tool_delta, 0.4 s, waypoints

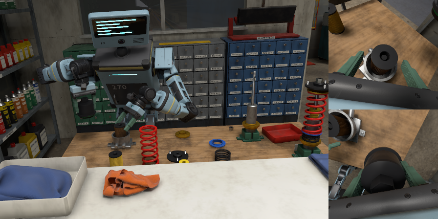R -412 487 1301, -1 100 0, -84 -1 -55, 77. L -238 577 1274, -63 64 -45, -59 -1 81, 85. Base. Camera 683, -2 37 93, 100 5 0

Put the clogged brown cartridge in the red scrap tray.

R500500500500500500490 L500500536500500500492 B500500500
